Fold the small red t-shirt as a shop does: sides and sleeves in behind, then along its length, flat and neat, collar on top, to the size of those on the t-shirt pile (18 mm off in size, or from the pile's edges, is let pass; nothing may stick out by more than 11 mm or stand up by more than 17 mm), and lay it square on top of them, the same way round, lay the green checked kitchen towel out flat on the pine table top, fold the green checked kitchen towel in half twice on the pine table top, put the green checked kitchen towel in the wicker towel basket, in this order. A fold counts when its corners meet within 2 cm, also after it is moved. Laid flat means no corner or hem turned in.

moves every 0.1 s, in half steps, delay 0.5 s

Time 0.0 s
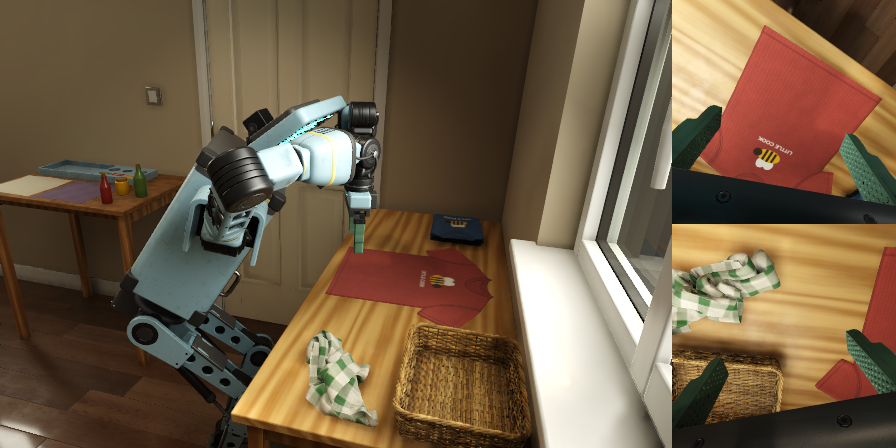C522 R515617514501600499495501600110e458565462 L520608591500600499494501600110e506589658

hold
L506502510e496494511
L515502527500500497500e491486529
L522502541e485482544
L525504550500500497500e479476552
L529506555e475470551
L532504559500498497500e472472553
L534504563500498497500e475484551
L535506568500500497500e482500547
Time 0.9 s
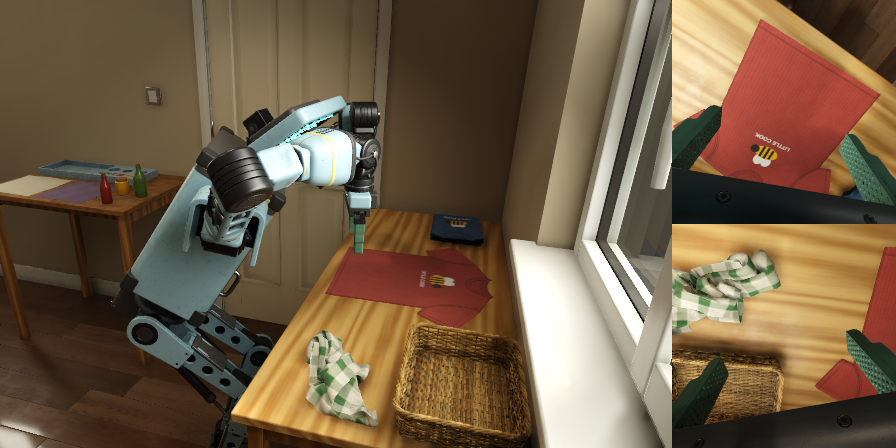C522 R515617514501600499495501600110e458565462 L523609596501600499494501600110e504586663

L537506571500500497500
L540506574502500496500
L541508575502500496500
L542508577500500494500
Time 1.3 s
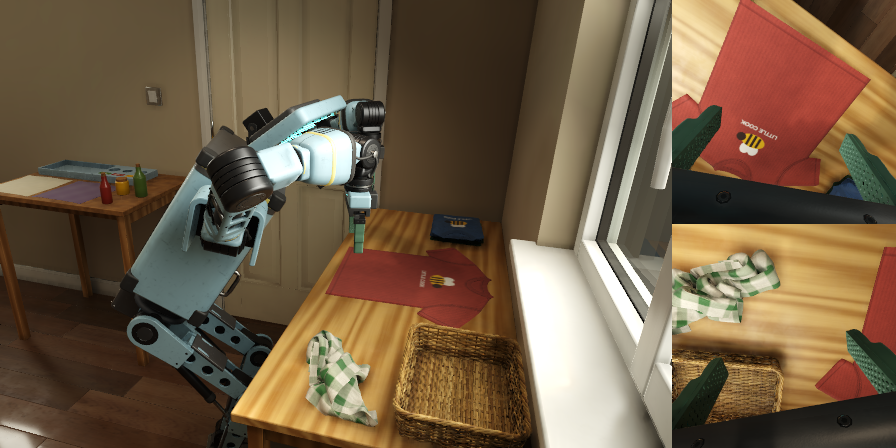C522 R515618514501600499495501600110e458565462 L530610609503600500494500600110e499581675

L542508580
L544506581500498497500
L544506581502500496500e484508530
L544508581502500496500e484506527
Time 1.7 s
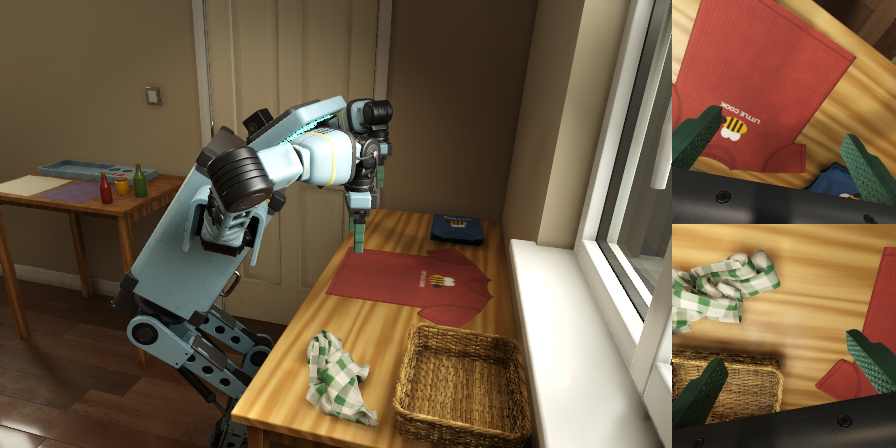C522 R515617514501600499495501600110e458565462 L540612627506600500494500600110e496585685

L544506581
L542506580500500497500
L541508578500500494500
L541508575500498494500
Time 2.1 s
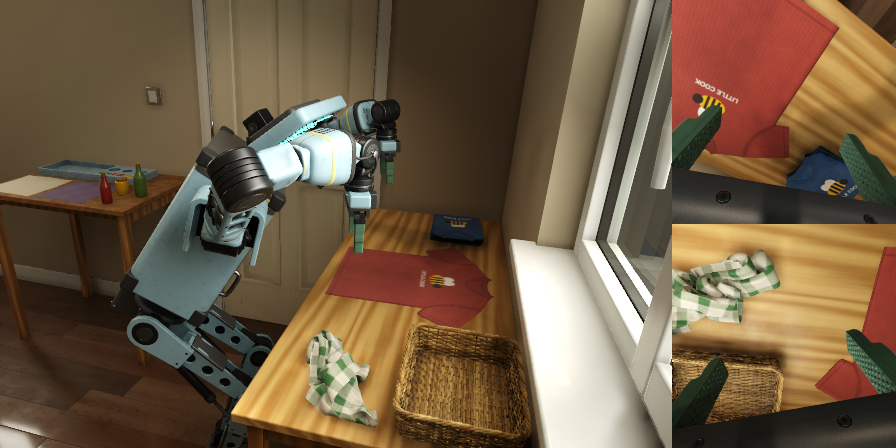C522 R515618514501600499495501600110e458565462 L549614646509600500494500600110e493588693

L540506574502498496500
L539506570502500496500
L536506567502500496500e500498500
L534504563502500496500
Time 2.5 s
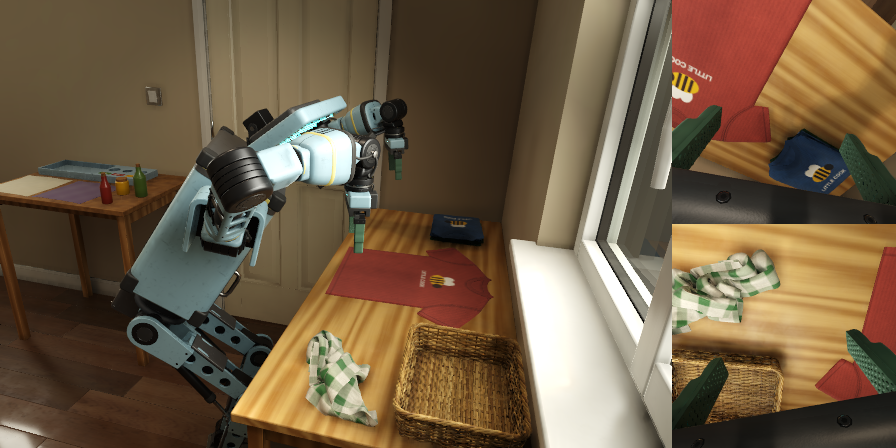C522 R515617514501600499495501600110e458566462 L557615661511599500493501600110e491591697

L531502558
L530506553500500497500
L526504549502498496500
L522502544502498496500
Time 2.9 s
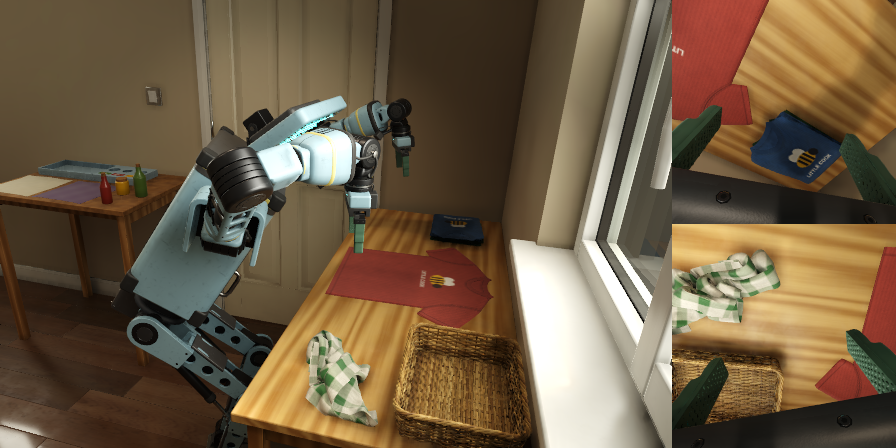C522 R515617514501600499495501600110e458565462 L567617679514599501493500600110e491592698

L516502528
L508500512
hold
hold
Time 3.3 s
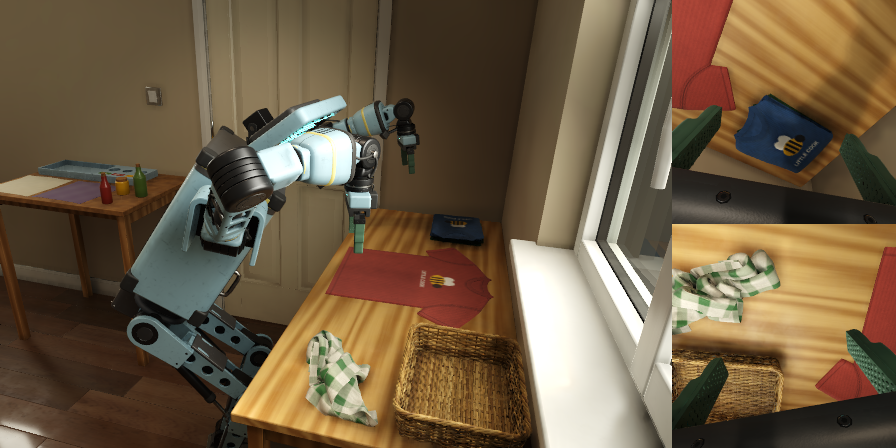C522 R515618514501600499495501600110e458565462 L572618689516599501492500600110e493592695

L499502498500498500489
L498514491498492501500
L497526481498484504487
L495536475497480505500
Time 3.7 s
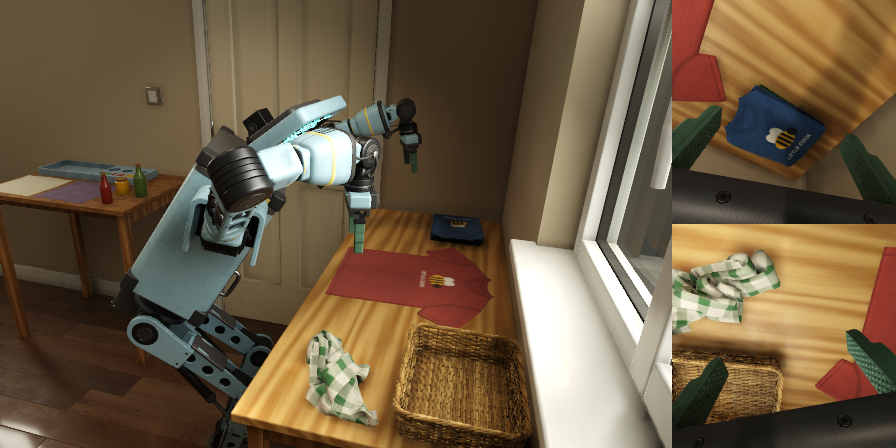C522 R515617514501600499495501600110e458565462 L574618693517599501492500600110e494592694

L492544472497478505489
L492548470497476505500e499516508
L491550465498476507489
L491552462498476507500
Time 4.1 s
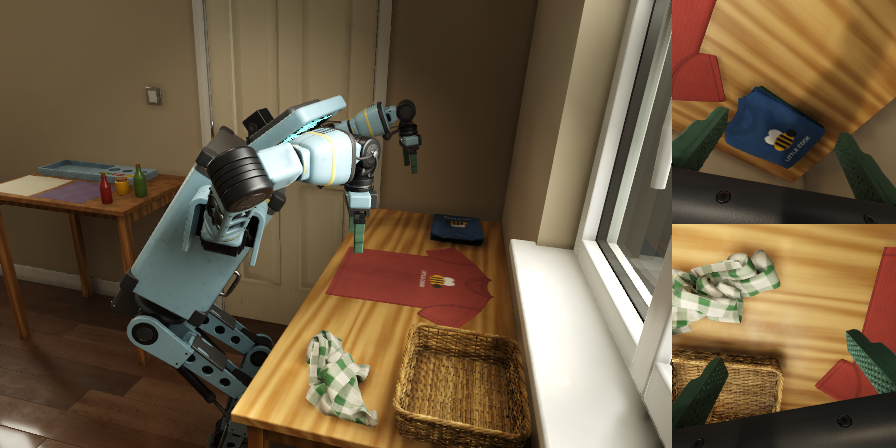C522 R515617514501600499495501600110e458565462 L574621691515599502486500599089e494594694

L491554462497474505489
L491554465495474507500
L491550465495476507489
L493548467497478505500
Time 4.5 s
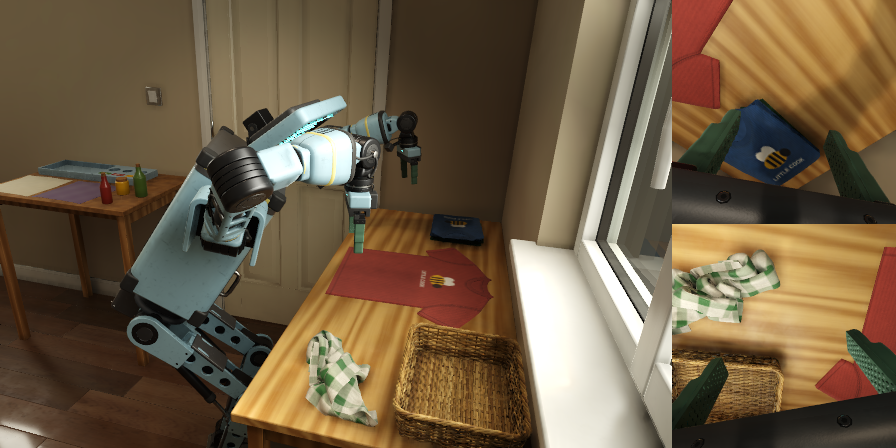C522 R515617514501600499495501600110e458566462 L572631684510599502468501595067e494598696

L492544470498478507489
L493536474498478507500
L495530478498482504500
L497518487498488501500
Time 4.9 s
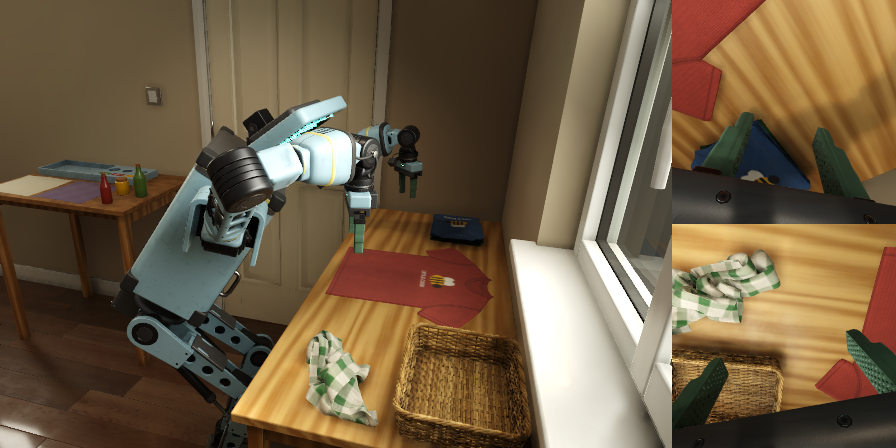C522 R515617514501600499495501600110e458565462 L570643676505600501450501587045e495603696

L500506497498496501500e503494497
hold
L500498500
hold
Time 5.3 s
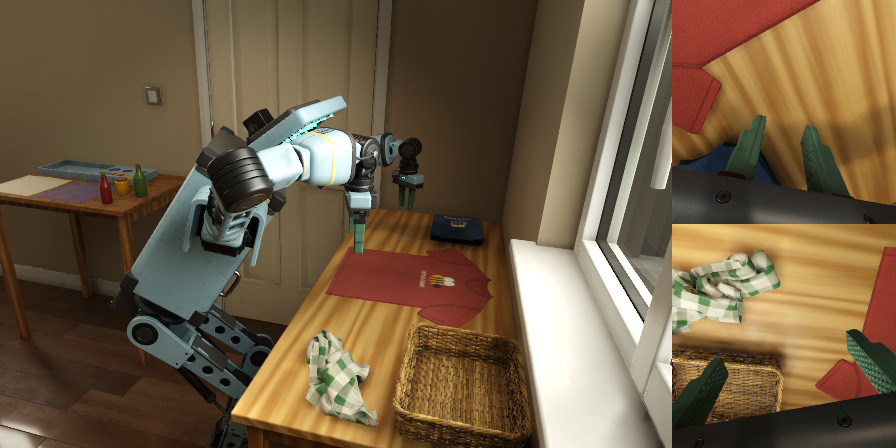C522 R515617514501600499495501600110e458565462 L569652670500600501436500577034e497608695

R500500497
R499500493502502499500
R500500484502506499500
R499500477504508499500
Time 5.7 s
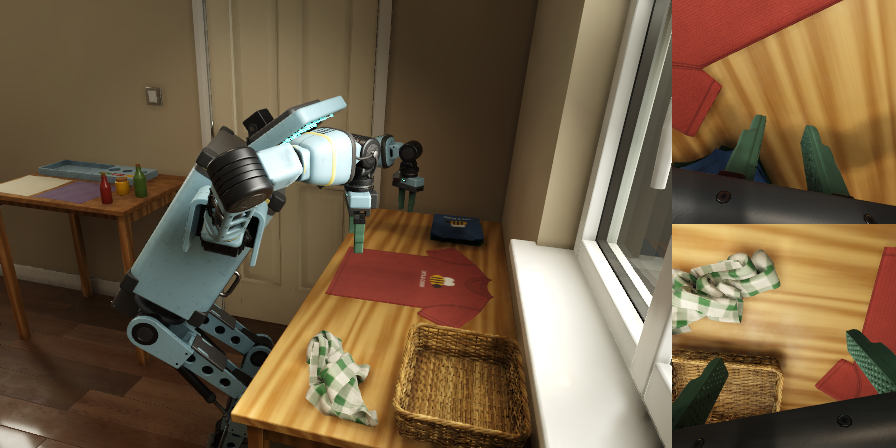C522 R515617514501600499495501600110e458565462 L569652670500600500436500577034e497607695

R498502470504510499500e479514481
R497504463506510498500e475516480
R499506459506512498500e472524474
R496510456509514498500e471536469
R494514453510516499500e470544465
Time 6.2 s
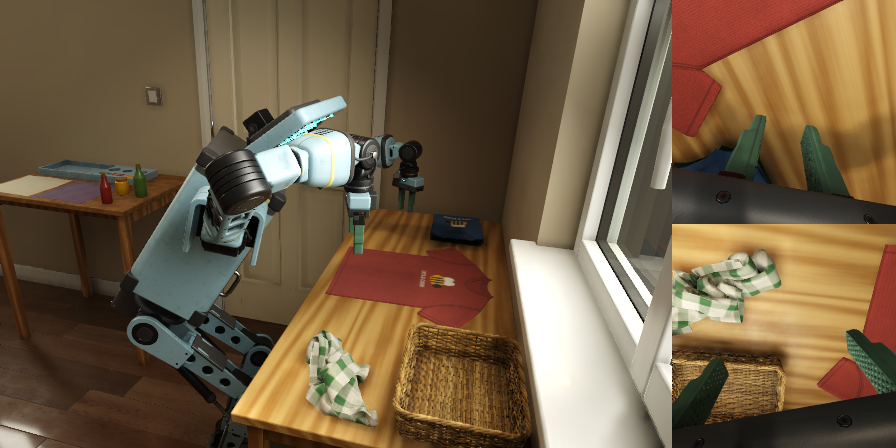C522 R515617512501600500498500600110e456568459 L569652670500600500436500577034e497607695

R494520453511516498500e470550465
R493526456513514500500e471556467
R493532461514512501500e477564467
R495538467516510500500e482570470
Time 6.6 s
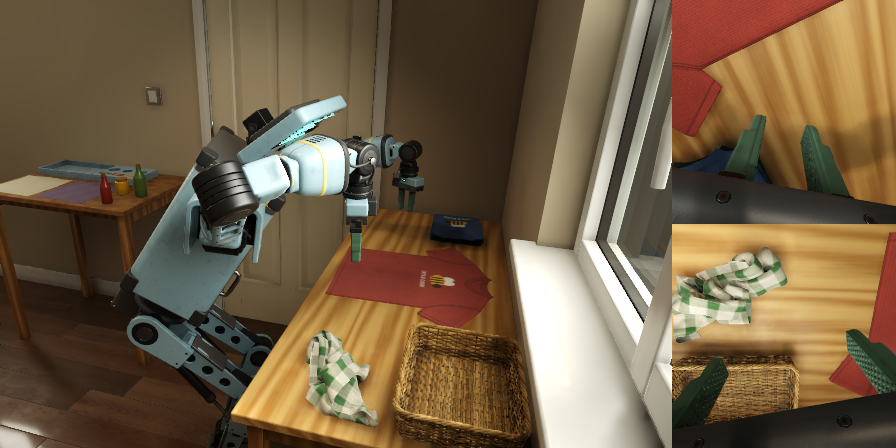C522 R515618503503600505506495600110e450573454 L569652670500600500436500577034e497607695

R498546476517508501500e491576474
R500550487517506504500e499582477
R503552500517504504500e506584482
R507554515517500504500e519586489
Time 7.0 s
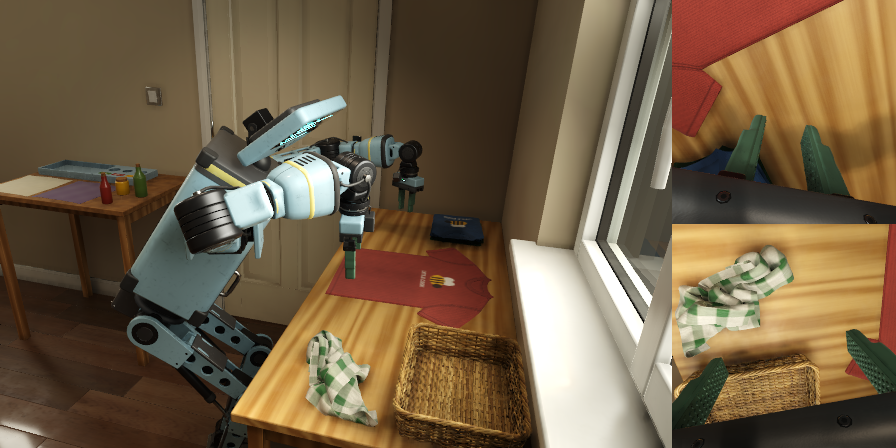C522 R513623493505599515518485597110e444586446 L569652670500600500436500577034e497607695

R512554529517494504500e530588498
R515554542514490504500
R517550554514486504500e552576511
R521542567511482504500e557548517
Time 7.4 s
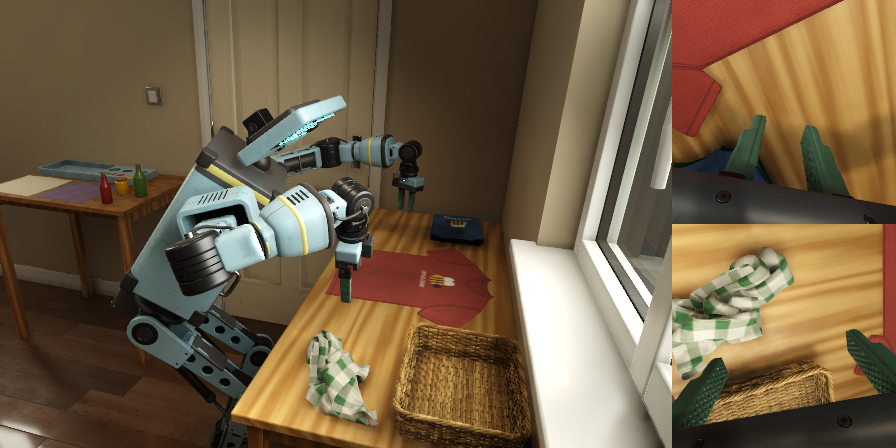C522 R513635489505595529524470592110e443605441 L569652670500600500436500577034e497607695

R520534575507480502500e570552527
R521528585504476499500e580548534
R519522589502474499500e581536539
R514516590497474497500e584522546
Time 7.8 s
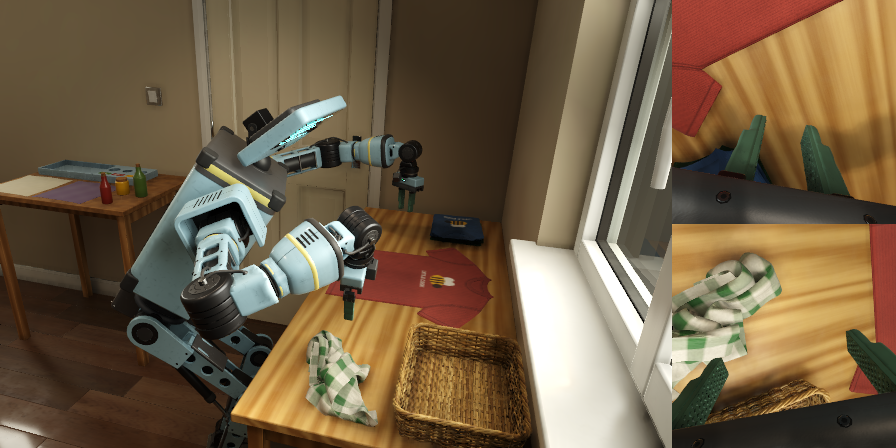C522 R515646496500592540520461590110e453624442 L569652670500600500436500577034e497607695

R509510590495472497500e583514550
R506506587492472494500e581502554
R504502584488472492500e577492555
R501498578487472490500e572482556
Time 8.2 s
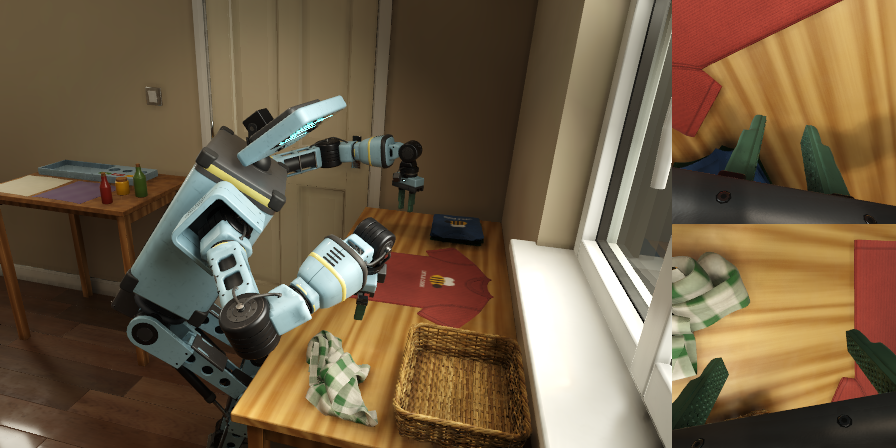C522 R520653513492590544506457590110e470635449 L569652670500600500436500577034e497607695

R499498572485474489500e565476557
R497498564482476489500e558472555
R496496556482478489500e551466553
R496498548484480487500e543466550
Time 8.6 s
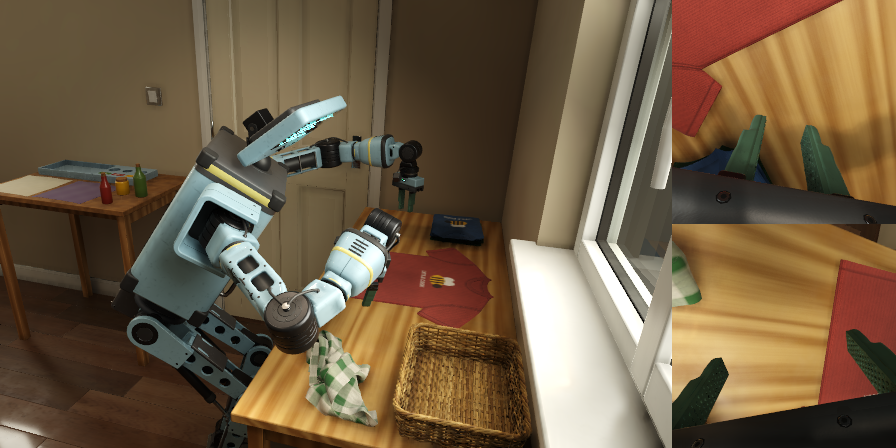C522 R522656533486592536485462591110e488635460 L569652670500600500436500577034e497607695

R497496539484482487500e535466544
R497496534485486489500e530468541
R496498530487488490500e524470537
R498498523488488492500e519474531
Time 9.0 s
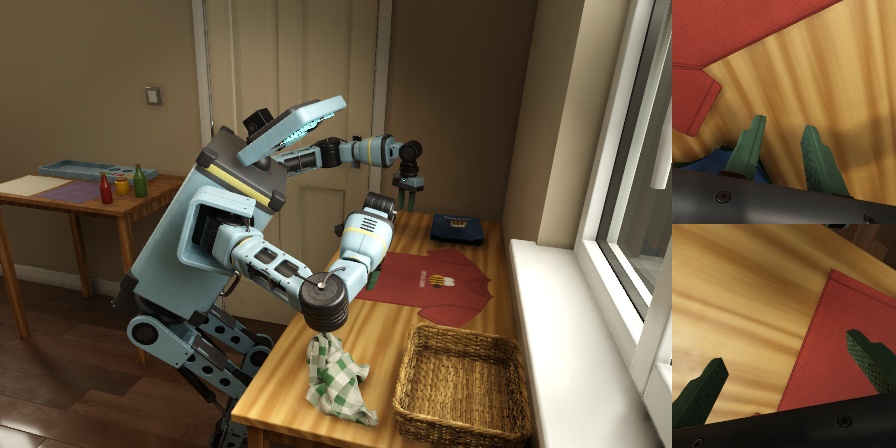C522 R522655548488597521464476590110e502629473 L569652670500600500436500577034e497607695

R499498517491490492500e514476525
R498498513492494494500e510482518
R498498507496496495500
R500500503497498497500
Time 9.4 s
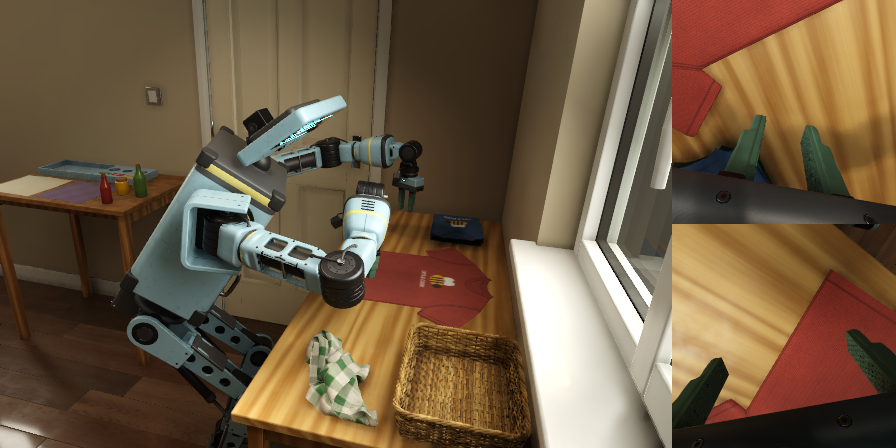C522 R521655557494600508452490587110e509622483 L569652670500600500436500577034e497607695

hold
hold
B500501499
B501503494
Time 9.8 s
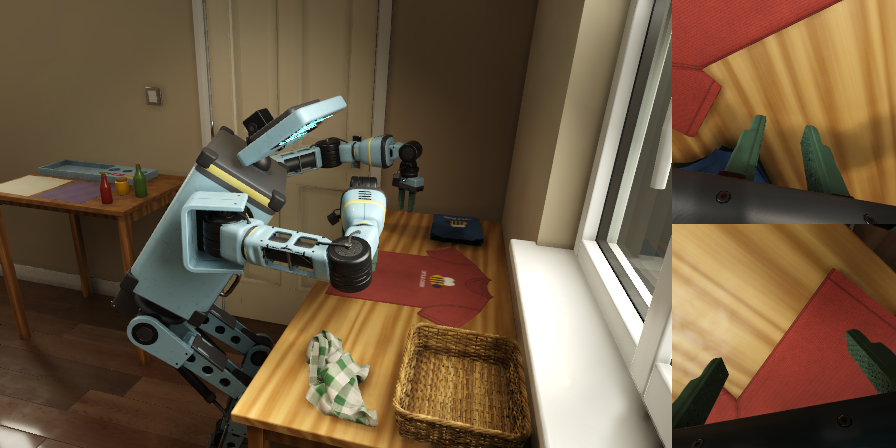C522 R521654561500600501445499584110e511618487 L569652670500600500436500577034e497607695

B503507485
B506512475
B508516465
B510520457
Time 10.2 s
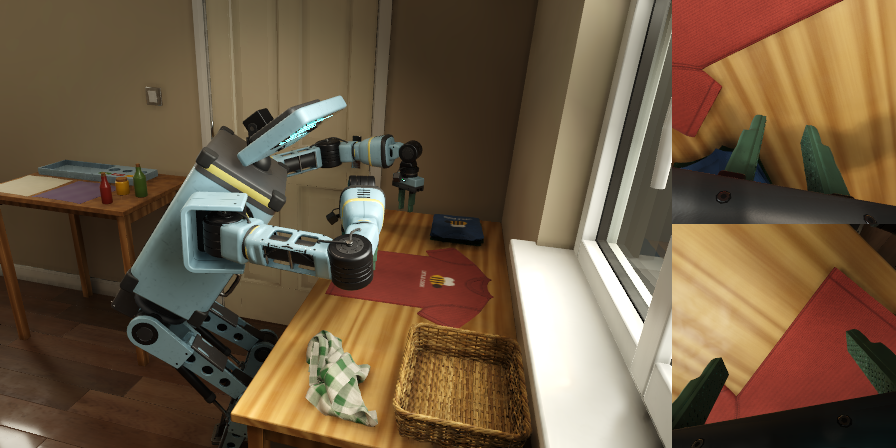C522 R521654561500600500445500584110e511618488 L569652670500600500436500577034e497607695

B512524449
B514527442
B516529436
B517531431
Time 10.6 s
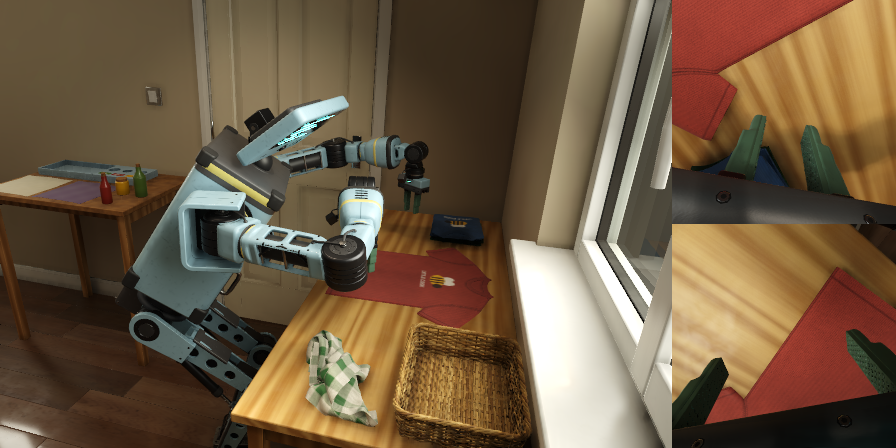C522 R521654558500600500452500587110e506618486 L577652663500600500441500581034e507607693

B518533427
B519535424
B519536423
B519535423
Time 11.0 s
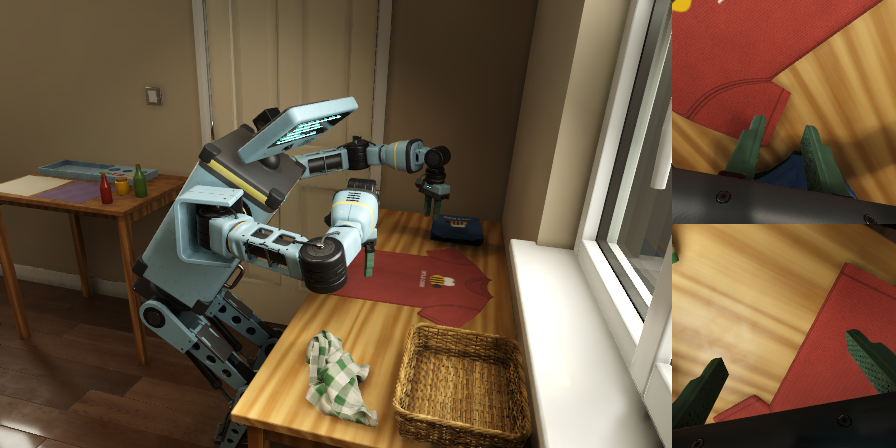C522 R520654551500600500468500595110e493618482 L594652645500600500456500590034e530607687

B519535423
B518534425
B517532428
B517530433
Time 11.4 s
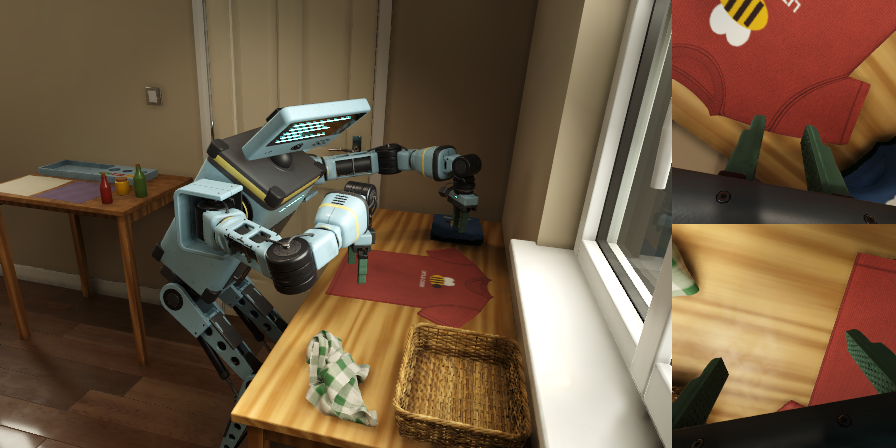C522 R518654542500600500490500600110e475618482 L611652617500600500479500598034e559607672

B515528439
B513526445
B511523452
B509518460
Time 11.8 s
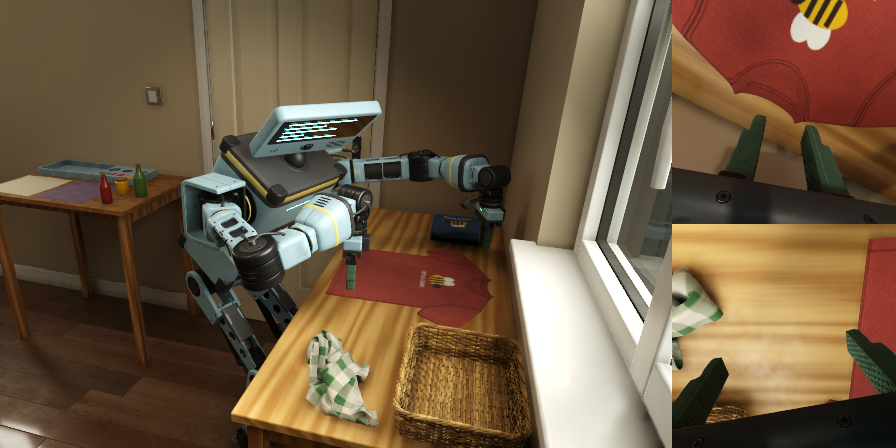C522 R513654534500600500514500599110e457618485 L621652585500600500502500600034e583607651

B507514469
B505510478
B503506488
hold
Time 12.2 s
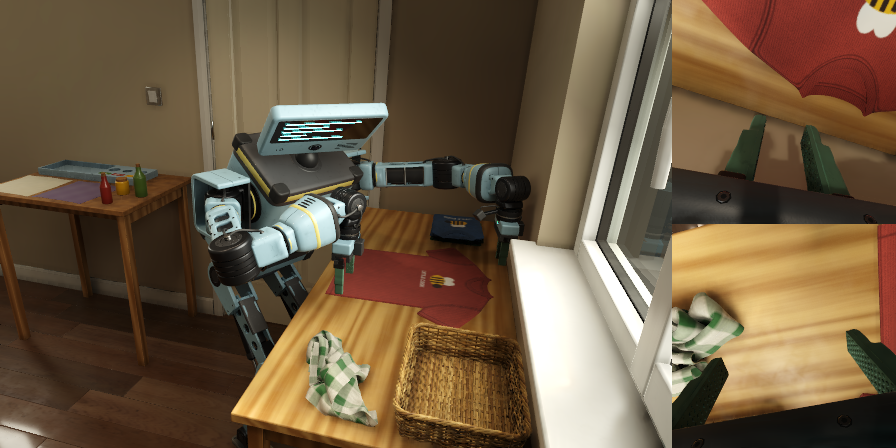C522 R509654529500600500531500595110e445618491 L624652560500600500519500598034e598607632

hold
hold
hold
hold
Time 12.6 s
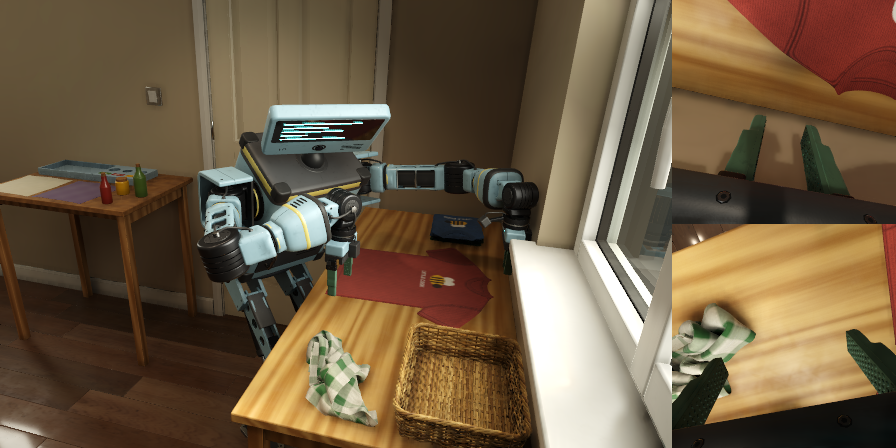C522 R506654527500600500537500593110e441618493 L624652550500600500526500597034e603607623

B498499500
B488497500
B473494500
B459490499
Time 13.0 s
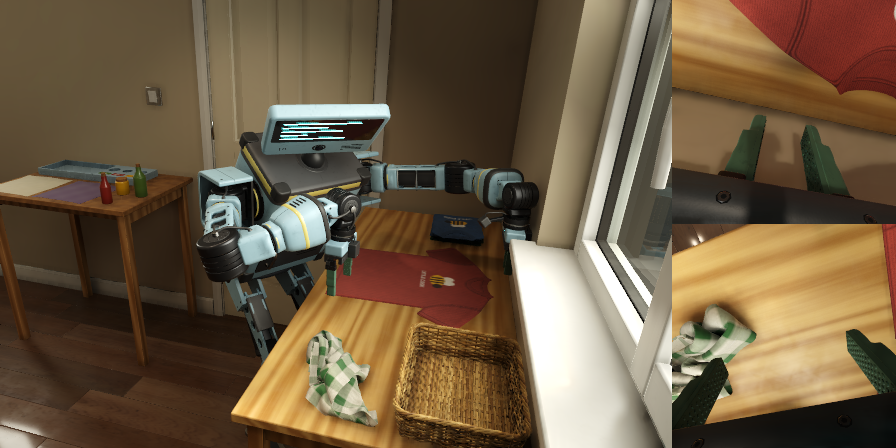C522 R506654527500600500537500593110e441618493 L623652550500600500526500597034e603607623

B451488499
B449488499
B455489500
B466492500
B481496500
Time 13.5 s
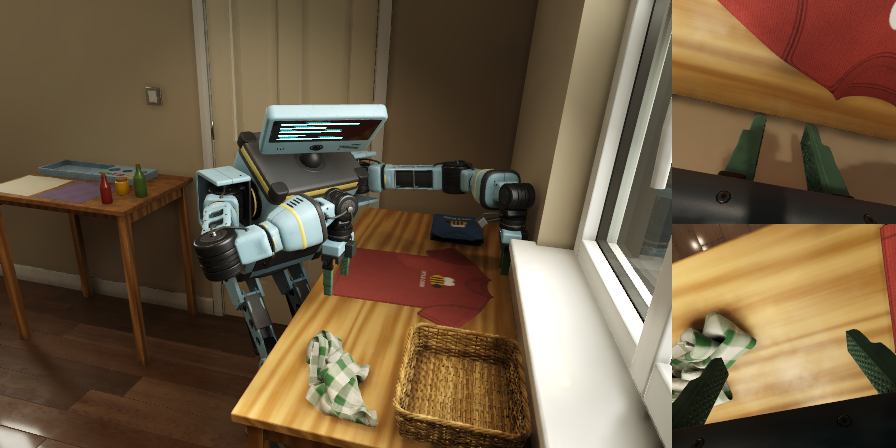C522 R501655531500600500537500593110e432618500 L618652555500600500526500597034e594607630

hold
hold
hold
hold
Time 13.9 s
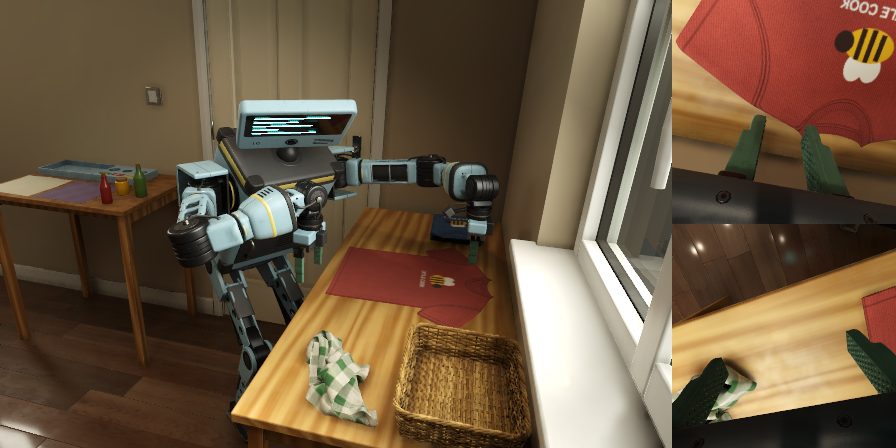C522 R482654546500600500537500593110e416618513 L599651569500600500526500597034e578607642

hold
hold
hold
hold
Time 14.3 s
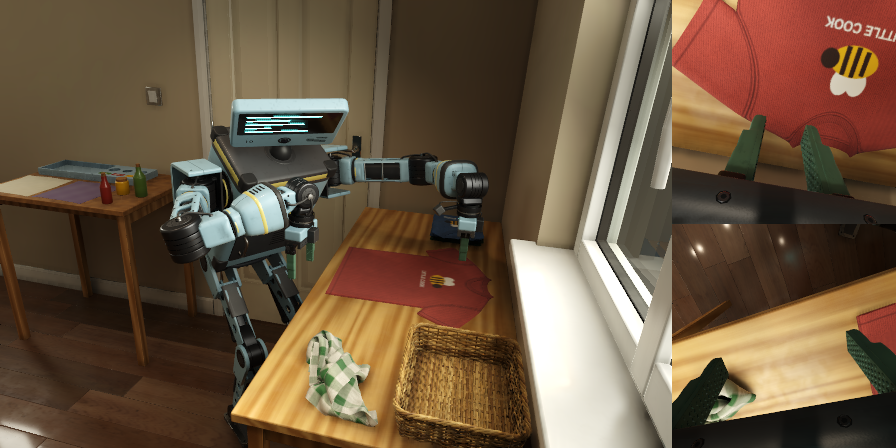C522 R481654547500600500538500593110e415618514 L598652570500600500526500597034e577607643

hold
R510506518500498500489e513488502 L506506498
R521512537500496500478e528480505 L513514497
R529516552500494500500e546488511 L520522496500498500500
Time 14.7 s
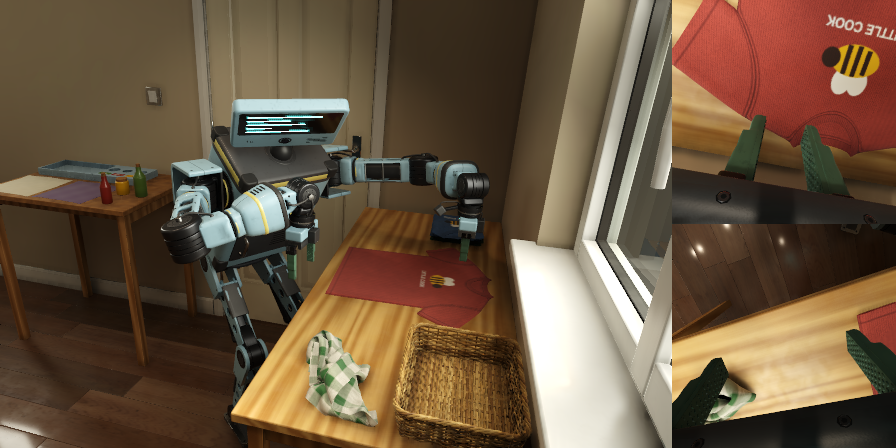C522 R481654547500600500538500593110e415618514 L598652570500600500526500596034e577607643

R534518561500492500482e558498516 L522524495
R539518567500492500500 L522522492
R540522571500494500489 L525524492
R540524574500494500500 L528528492500498500500
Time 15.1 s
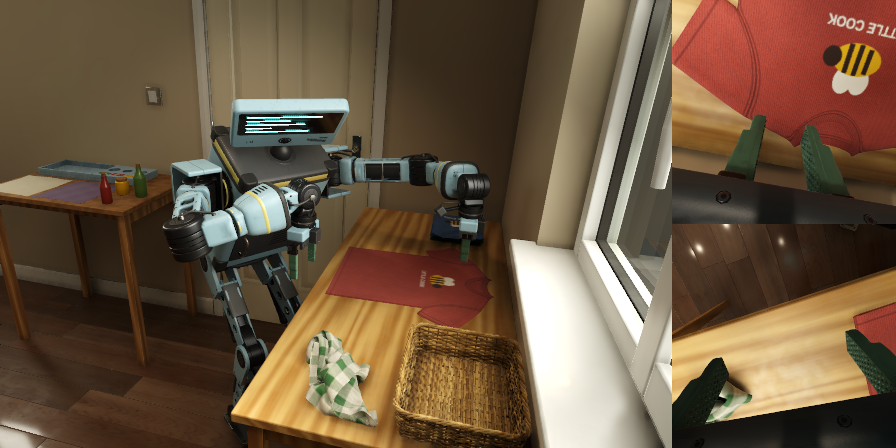C522 R483655551500600500536500593095e418615514 L599653569500600500526500596034e577607642

R541522575502492499489 L528530492
R540524571502492499500 L526528493
R536524567500494500488 L523528493
R532524559500496500500 L520528493499498498500
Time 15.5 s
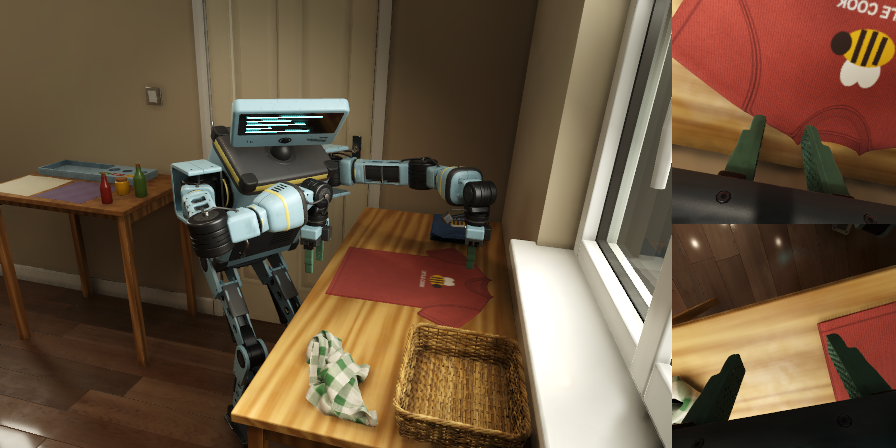C522 R492661568500600499530501595066e433616519 L605659568500600500525500597034e576610639

R527526550502496499489 L519528494
R521524537 L515528495
R514524525500498500500 L509526498
R507526515e511506509 L504526499
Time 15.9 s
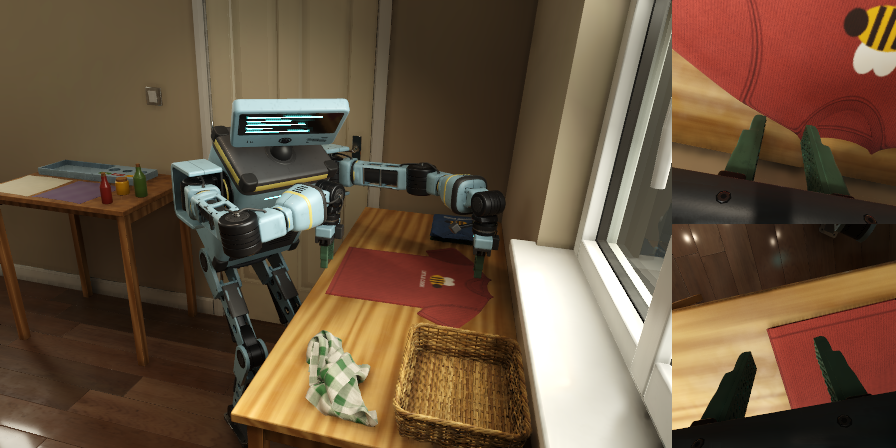C522 R500665581500600500526500597043e448619527 L610665567500600500525500597034e574613634

R504526507 L504526499
R503526503 L502526499
R501528502 L500526500
R501524502 L502524499
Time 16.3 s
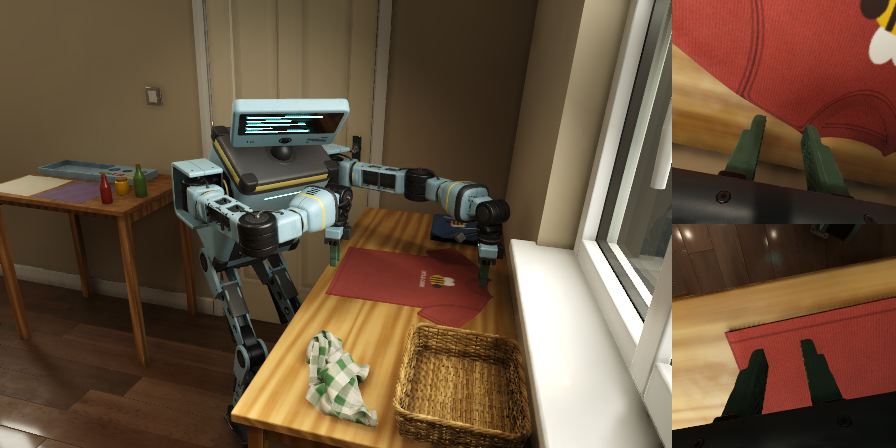C522 R505671590500600500524500597032e456622533 L613671566500600500524500597034e572617631

R501520502 L502518499
R500512500 L500510500
R500504500
hold
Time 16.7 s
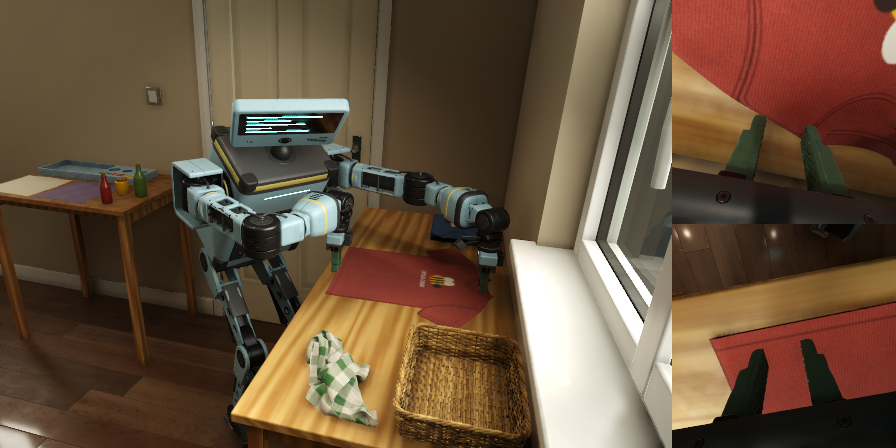C522 R506677591500600500523500597032e456624534 L613677565500600500524500597034e571620630

hold
R499504498 L500506500
R499510498 L500512500
R497516497 L500516500
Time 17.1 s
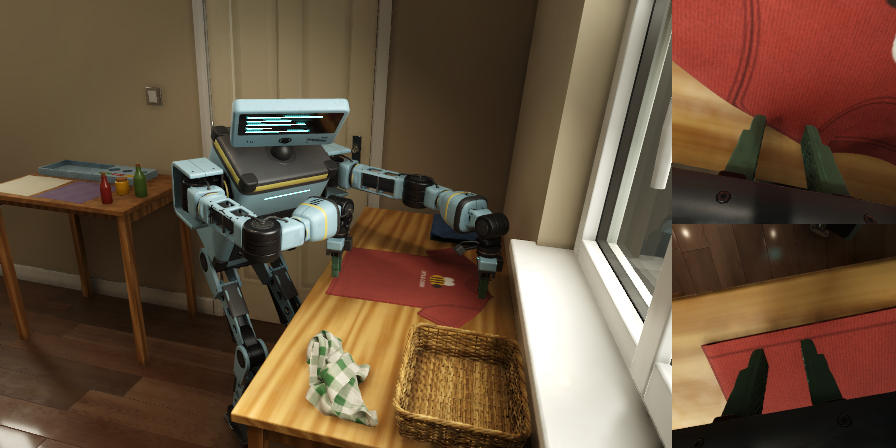C522 R506680591500600500523500597032e456626534 L614680565500600500524500597034e571621630

R499518496 L502516499
R500516497 L502516499
R499514498 L500514500
R499510498 L501510502
R500508500 L501508502
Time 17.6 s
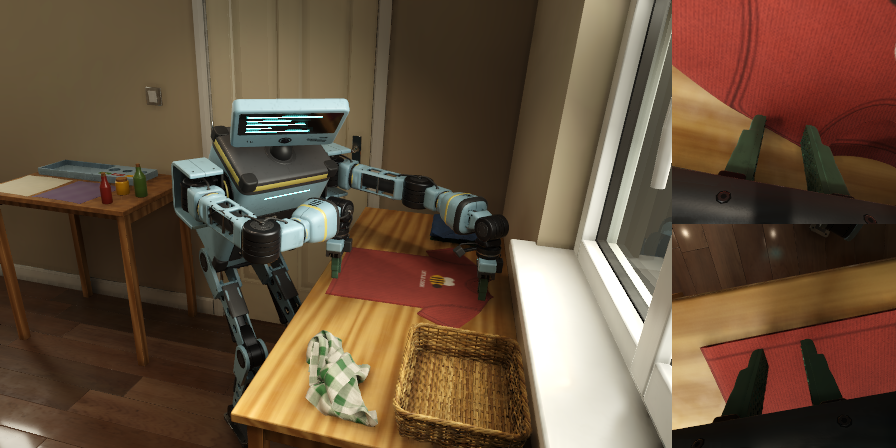C522 R506682591500600500523500597032e456627534 L614682566500600500524500597034e571622630

R500506500 L500506500
R500506500 L500506500
L500504500500500500497
R500504500 L500504500
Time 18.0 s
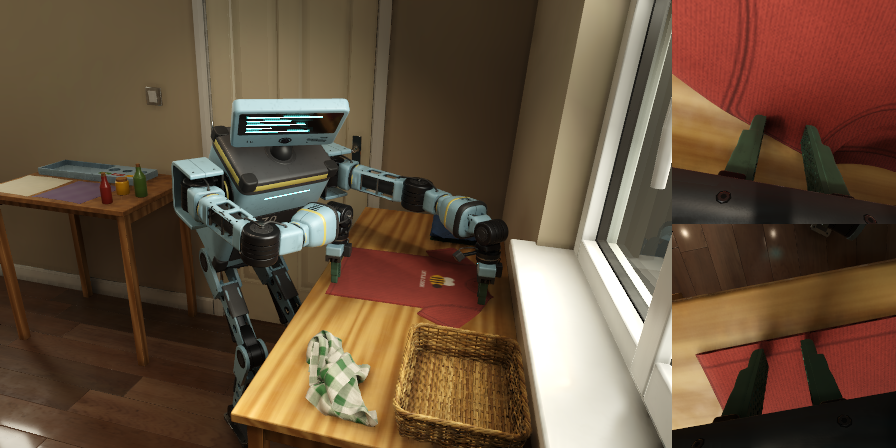C522 R505685590500600500523500597032e455629534 L614685566500600500524500597034e571624629

hold
hold
hold
hold
